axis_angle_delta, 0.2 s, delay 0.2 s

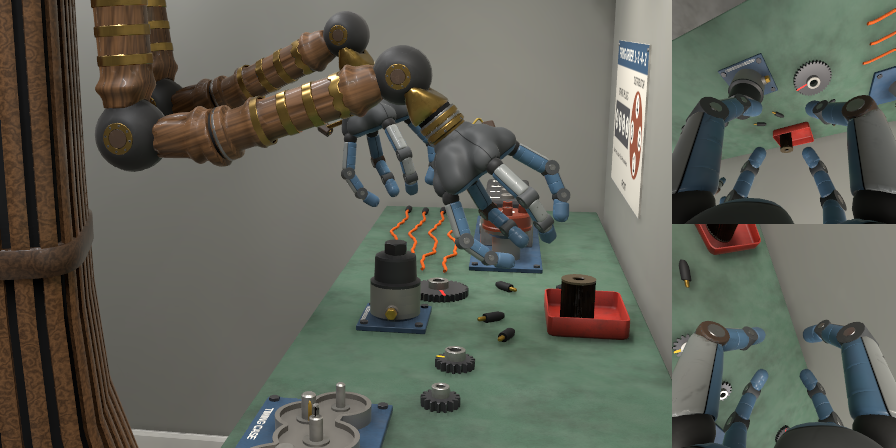R 635 -464 216, 60 -24 -76, 0 -95 30, 79, tips 0 -49 179, 50 0 178, 0 49 179, -50 0 179. L 541 -73 220, 31 -18 -93, -6 98 -21, 90, tips 0 54 179, 55 0 179, 0 -55 179, -55 0 179. Base. Camera 174 -1655 500, 15 97 -21, 99 -16 0

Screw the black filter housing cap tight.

right position: 0.0 -0.1 0.0; gripper: 7.9; thumb: 0.0 0.0 0.0; index: 0.0 0.0 0.0; middle: 0.0 0.0 0.0; ring: 0.0 0.0 0.0
left position: 2.1 6.3 1.4; rotation: -0.41 -0.91 0.03 15.4; gripper: 9.0; thumb: 0.0 0.0 -0.1; index: 0.0 0.0 0.0; middle: 0.0 0.0 0.0; ring: 0.0 0.0 0.0
base: 0.0 0.0 0.0
